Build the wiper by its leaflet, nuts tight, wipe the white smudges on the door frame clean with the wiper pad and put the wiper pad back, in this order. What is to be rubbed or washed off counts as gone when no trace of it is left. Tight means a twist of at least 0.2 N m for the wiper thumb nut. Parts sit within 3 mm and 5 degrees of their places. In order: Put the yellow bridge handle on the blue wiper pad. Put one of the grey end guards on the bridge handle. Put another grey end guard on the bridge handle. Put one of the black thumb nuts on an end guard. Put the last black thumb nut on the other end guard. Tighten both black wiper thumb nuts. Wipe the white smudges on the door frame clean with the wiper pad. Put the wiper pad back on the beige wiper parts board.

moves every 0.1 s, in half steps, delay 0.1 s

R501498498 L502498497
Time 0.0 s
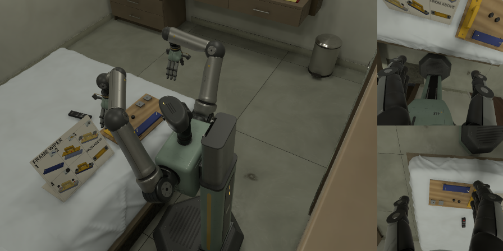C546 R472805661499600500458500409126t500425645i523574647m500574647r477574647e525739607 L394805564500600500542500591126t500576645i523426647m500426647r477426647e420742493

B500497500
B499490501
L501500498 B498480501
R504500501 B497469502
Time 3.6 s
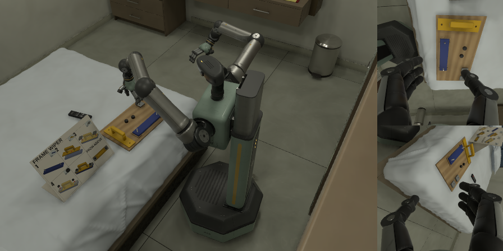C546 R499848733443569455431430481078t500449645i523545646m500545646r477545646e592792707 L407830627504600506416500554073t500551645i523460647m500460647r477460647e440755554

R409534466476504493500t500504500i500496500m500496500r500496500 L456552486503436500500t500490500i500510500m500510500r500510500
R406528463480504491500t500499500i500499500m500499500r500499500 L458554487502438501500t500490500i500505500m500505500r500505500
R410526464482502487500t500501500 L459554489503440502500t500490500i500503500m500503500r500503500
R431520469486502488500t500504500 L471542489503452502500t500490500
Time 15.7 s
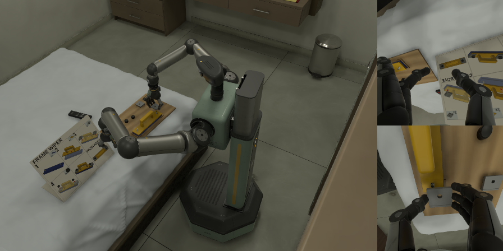C546 R433889672497600501420497560045t500468645i523531647m500531647r477531647e496793704 L377863568487596524413500450044t500533645i523401633m500472646r477401632e427781490

R507508490e496510499 Li500496496r500496496
Re496508499 L502498501i500496496r500496496
Li500496496r500496496
R503498500 Li500496496r500496496
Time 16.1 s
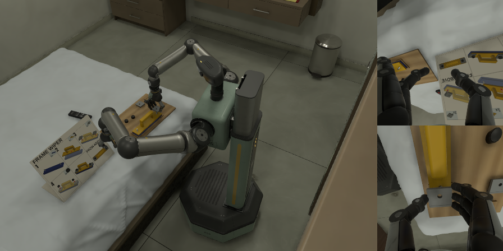C546 R433890672497600501420497560045t500468645i523531647m500531647r477531647e496794704 L377863569487596524413500450044t500532645i523402633m500470646r477401632e427781490

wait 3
Li500496496r500496496
hold
R499500502
L502498501r500496496
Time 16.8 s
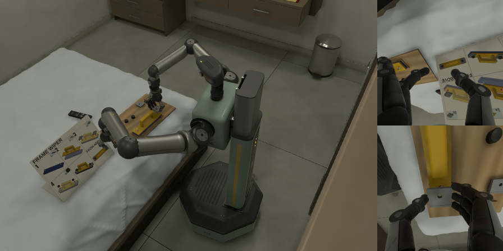C546 R433890672497600501420497560045t500468645i523531647m500531647r477531647e496794704 L377863569487596524413500450044t500532645i523402633m500470646r477402633e427781490

R502498501 Li500496496
hold
Lr500496496
R501500498
R500508500 Li500496496
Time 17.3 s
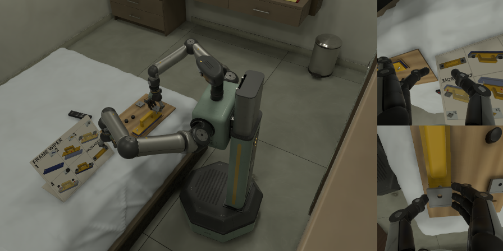C546 R433890672497600501420497560045t500468645i523531647m500531647r477531647e496794704 L377863569487596524413500450044t500532645i523402634m500470646r477402633e427781490

R499516502
R500520503499500502500 Lr500496496
R499520502
R502518501 Lr500494494
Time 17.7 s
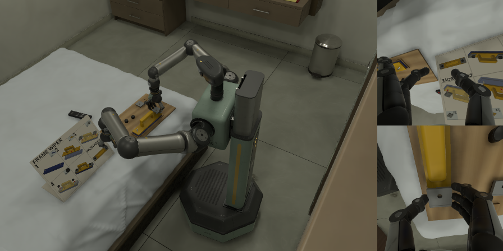C546 R433895672497600500420497560045t500468645i523531647m500531647r477531647e495797704 L377863569487596524413500450044t500532645i523403634m500470646r477402633e427781490

R501518498 Li500496497
R501518498
R502516501 Lr500496496
R502508501 Li500496496
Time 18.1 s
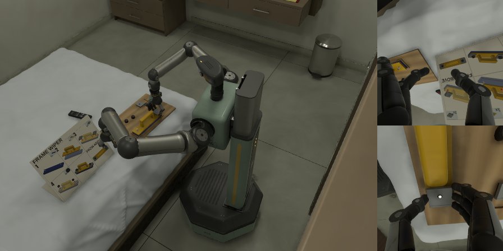C546 R433898672497600500420497560045t500468645i523531647m500531647r477530647e495799704 L377863569487596524413500450044t500532645i523401632m500470646r477401632e427781490

hold
L502498501i500496497
hold
Lr500496496
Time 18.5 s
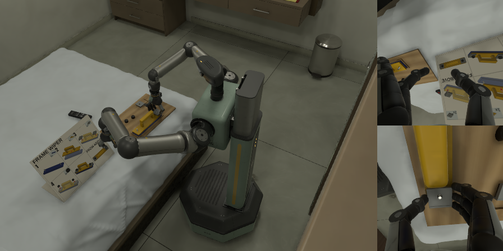C546 R433898672497600500420497560045t500468645i523531647m500531647r477530647e495799704 L377863569487596524413500450044t500532645i523399630m500470646r477402633e427781490

Li500499499
R503500502
R503502502
Lr500496496
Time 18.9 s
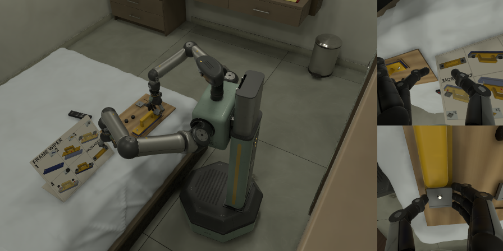C546 R433898672497600500420497560045t500468645i523531647m500531647r477530647e495799704 L377863569487596524413500450044t500532645i523397629m500470646r477402633e427781490

hold
hold
R503498500
Lr500494494
Rt500510498i500495499m500495499r500495499
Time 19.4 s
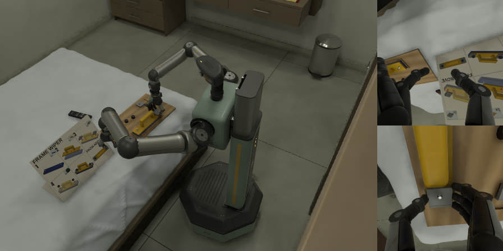C546 R433899672497600500420497560047t500467645i523531647m500531647r477531647e495799704 L377863569487596524413500450044t500532645i523398629m500470646r477402633e427781490

Rt500503500i500498500m500498500r500498500 Lr500496496
Rt500499500i500501500m500501500r500501500 Lr500496496
hold
Rt500499500i500501500m500501500r500501500 Lr500496496
Ri500501500m500501500r500501500
Rt500497500i500503500m500503500r500503500
Rt500493500i500506500m500506500r500506500
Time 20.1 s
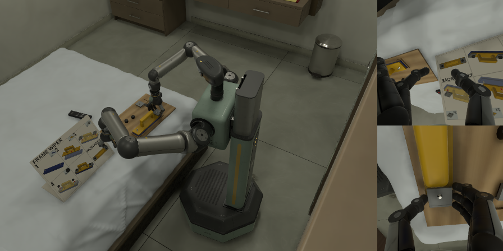C546 R433899672497600500420497560051t500465645i523534647m500534647r477534647e495799704 L377863569487596524413500450044t500532645i523398629m500470646r477402633e427781490

Rt500492500i500506500m500506500r500506500 Lr500496496
Rt500495500
hold
hold
Lr500494494
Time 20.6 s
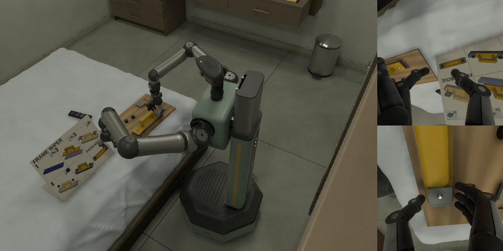C546 R433899672497600500420497560061t500459645i523539647m500539647r477539647e495799704 L377863569487596524413500450044t500532645i523398629m500470646r477402633e427781490

hold
R499496502t500499500i500502500m500502500r500502500 Lr500496496
R493478507t500497500i500503500m500503500r500503500 Lr500496496
R484464516m500503500
R460470536e486484485 Lr500496496
R439488552e468494473
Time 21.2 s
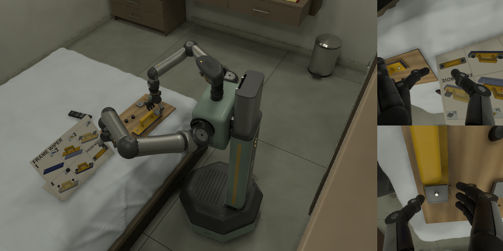C546 R430894675497600500420497560066t500457645i523541647m500541647r477541647e494797703 L377863569487596524413500450044t500532645i523398629m500470646r477402633e427781490

R426496560501500498500e458500463
R428496562r500501500
R426494563 Lr500496496
R429496563502500501500
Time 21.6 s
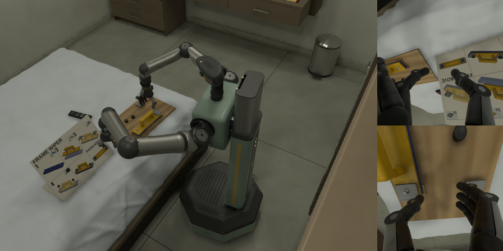C546 R414893688498600500420499560067t500457645i523541647m500542647r477541647e484798695 L377863569487596524413500450044t500532645i523398629m500470646r477402633e427781490

R434502559
R442506547
R466510528 Lr500494494
R490510510
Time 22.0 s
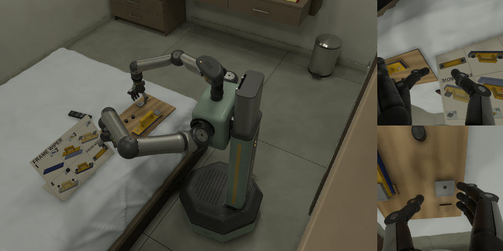C546 R401895700498600500420499560067t500457645i523541647m500542647r477542647e473804681 L376863569487596524413500450044t500532645i523398629m500470646r477402633e427781490

hold
R504502501 Lr500496496
hold
hold
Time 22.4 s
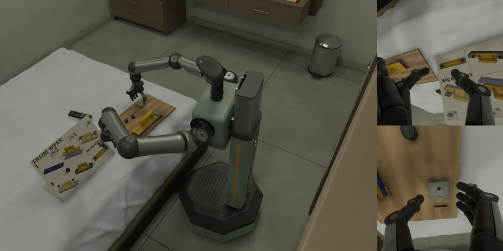C546 R401896700498600500420498560067t500457645i523541647m500542647r477542647e473805681 L377863569487596524413500450044t500532645i523398629m500470646r477401632e427781490

R503498500
hold
Lr500496496
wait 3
Lr500496496
R506498499
hold
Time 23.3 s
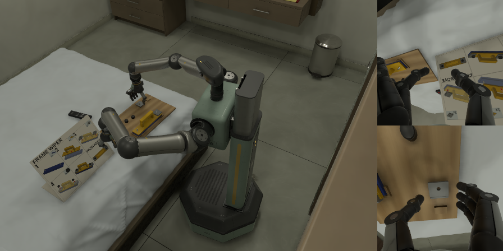C546 R401896700498600500420498560067t500457645i523541647m500542647r477542647e473805682 L377863569487596524413500450044t500532645i523398629m500470646r477402633e427781490

hold
Lr500496496
hold
R504506498t500503500i500497500m500497500r500497500
R504520498i500499500m500499500r500499500
R504530498t500507499i500496499m500496499r500496499 Lr500496496
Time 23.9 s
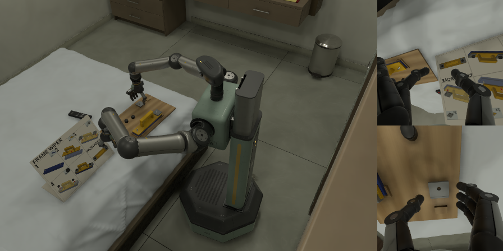C546 R401898700498600500420498560064t500458645i523540647m500540647r477541647e473806682 L377863569487596524413500450044t500532645i523398629m500470646r477402633e427781490

R504532498t500502500i500498500m500498500r500498500
R504526498t500504500i500495500m500495500r500495500
R506516499t500505500i500495500m500492500r500492500
R503506500i500495500m500495500r500495500 Lr500496496
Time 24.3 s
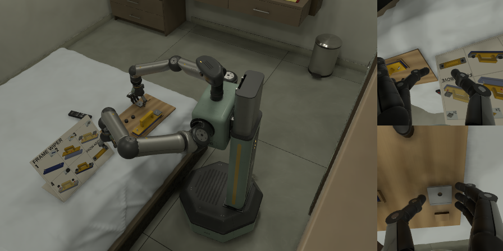C546 R401903700498600500420498560057t500462645i523537647m500537647r477537647e472810681 L377863569487596524413500450044t500532645i523398629m500470646r477403634e427781490

Rt500505500i500495500m500495500r500495500
Rt500505500i500495500m500495500r500495500
Rt500501500i500499500m500499500r500499500
Rt500505499i500498499m500498499r500498499 Lr500496497
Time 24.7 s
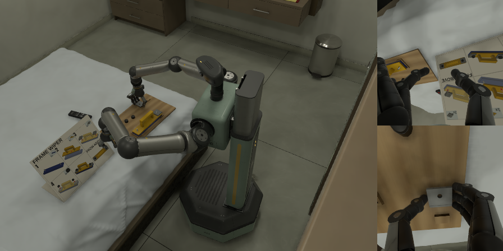C546 R401904700498600501420498560048t500466645i523532647m500531647r477532647e472810681 L377863569487596524413500450044t500532645i523398629m500470646r477403634e427781490

Rt500511498i500496499m500496499r500496499
R504482501t500514497i500494499m500494499r500494499
R504456501e502470501 Lr500496496
R504436501t500513497i500493499m500492499r500492499
R506432499i500492499 Lr500496497
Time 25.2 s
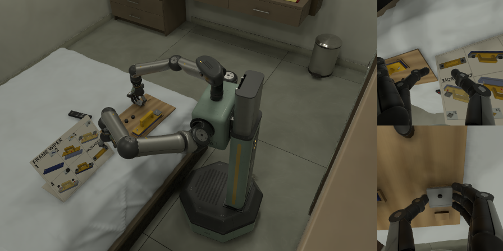C546 R401898700498600501420498560045t500468645i523531646m500531646r477531646e474804682 L377863569487596524413500450044t500532645i523398629m500470646r477400632e427781490

R505440493
R503446485
R504456476500484500500 Lr500499499
R506466470500458500500
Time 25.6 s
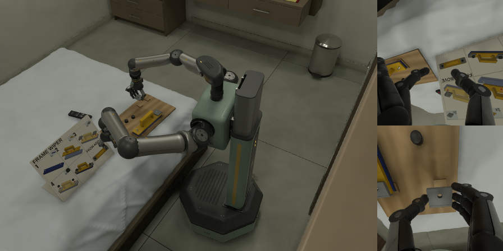C546 R401886698497600500419497559045t500468645i523531647m500531646r477531646e475797683 L377863569487596524413500450044t500532645i523398629m500470646r477397629e427781490

R506478463501438498500
R505486455501428498500
R505494447498426499500e499474487
R506496446498426499500
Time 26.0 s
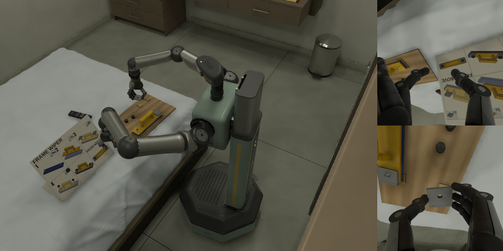C546 R401881687497600500400497509045t500468645i523531647m500531646r477531646e476790682 L377863569487596524413500450044t500532645i523398629m500470646r477398629e427781490

R506498443500424500500
R504498442500424500500e495494487
R503498443500426500500
R505500445500424500500e490500483
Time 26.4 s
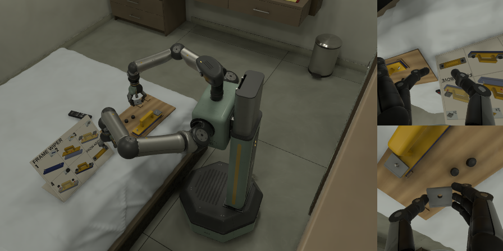C546 R402881676498600499409497459045t500468645i523531647m500531646r477531646e476787680 L377863569487596524413500450044t500532645i523398629m500470646r477398629e427781490

R506498443500424500500e490498483
R505498440500424500500e489492478
R503498443500426500500e488490472
R505498445500426500500e487498474
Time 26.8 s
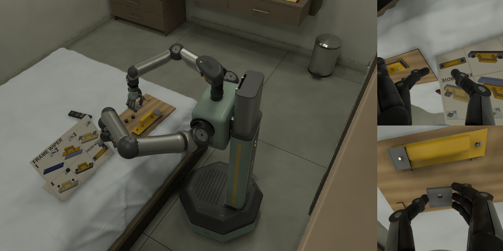C546 R402881664498600498445498416045t500468645i523531647m500531646r477531646e474785676 L377863569487596524413500450044t500532645i523398629m500470646r477398629e427781490

R504498442500424500500
R503498443500424500500
R506498443500424500500
R506498443500424500500
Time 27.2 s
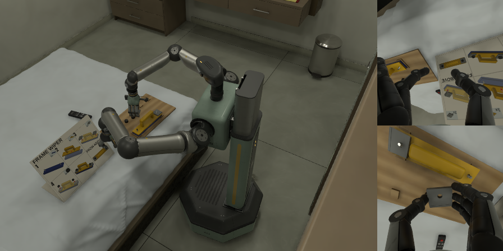C546 R402881649499600498507498400045t500468645i523531647m500531646r477531646e472782670 L377863569487596524413500450044t500532645i523398629m500470646r477398629e427781490

R505498445500426500500e487498466
R503498443500426500500
R503500443500424500500
R503502446500424500500
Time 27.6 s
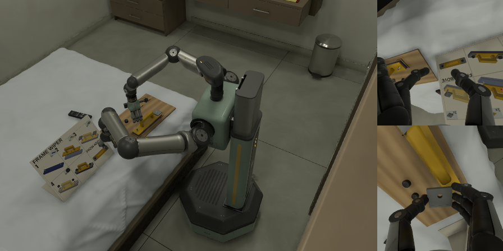C546 R402881638500600498553498415045t500468645i523531647m500531646r477531646e470780662 L377863569487596524413500450044t500532645i523398629m500470646r477398629e427781490

R503514458500440500500e487514474
R504534476500468500500
R502542490
R502532497499498502500
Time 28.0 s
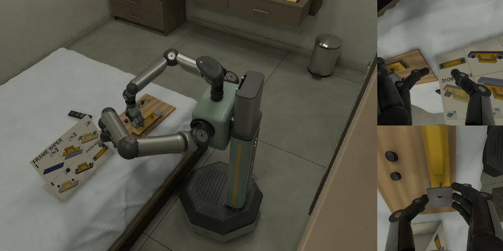C546 R402888630501600499580498440045t500468645i523531647m500531646r477531646e467784658 L377863569487596524413500450044t500532645i523398629m500470646r477398629e427781490

R503516500
hold
hold
R502498501
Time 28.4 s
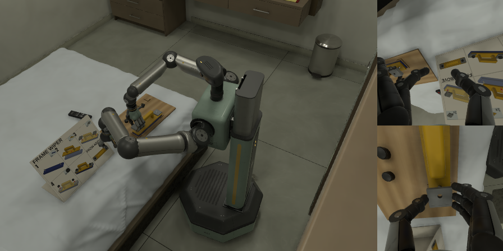C546 R402890630500600498580499440045t500468645i523531647m500531646r477531646e467785659 L377863569487596524413500450044t500532645i523398629m500470646r477398629e427781490

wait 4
R502498501
hold
R502498501
hold
hold
R502508501501500498500
R502516501
R501520498500498497500
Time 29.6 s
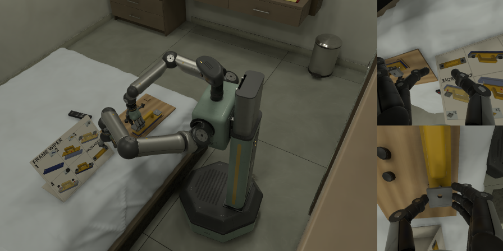C546 R402892630501600499580498440045t500468645i523531647m500531646r477531646e466787658 L377863569487596524413500450044t500532645i523398629m500470646r477398629e427781490

R501520498
R503520500e489530495
R502518501e492530501
R503520502500500500500
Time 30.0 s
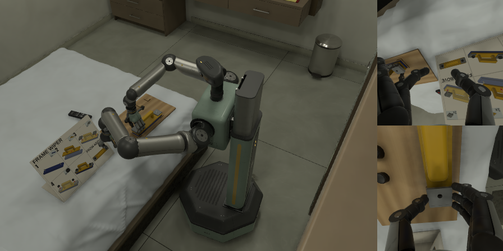C546 R402896630503600498580497441045t500468645i523531647m500531646r477531646e464792658 L377863569487596524413500450044t500532645i523398629m500470646r477398629e427781490

R504518501
R503510500
hold
R502498501
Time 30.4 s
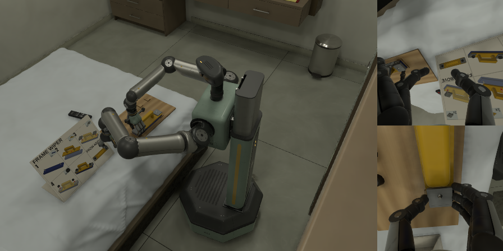C546 R402899630503600498580497441045t500468645i523531647m500531646r477531646e464793657 L377863569487596524413500450044t500532645i523398629m500470646r477398629e427781490

hold
Ri500495499r500495499
Rt500504501i500502501m500500501r500502501
Rt500487505i500524504m500516504r500524504
Rt500467504i500554494m500528503r500554494
Rt500459500i500564483m500539499r500564483
Rt500467496i500548480r500548480
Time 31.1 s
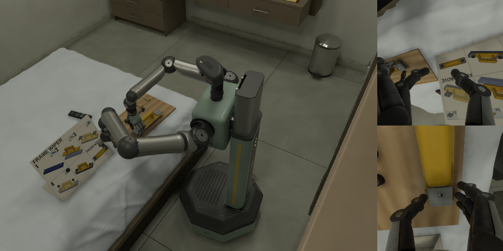C546 R402899630503600498580497441081t500451650i523566649m500550650r477565649e464793657 L377863569487596524413500450044t500532645i523398629m500470646r477398629e427781490

hold
Rt500491497m500506498r500509492
Rt500495498i500504497
R502494501
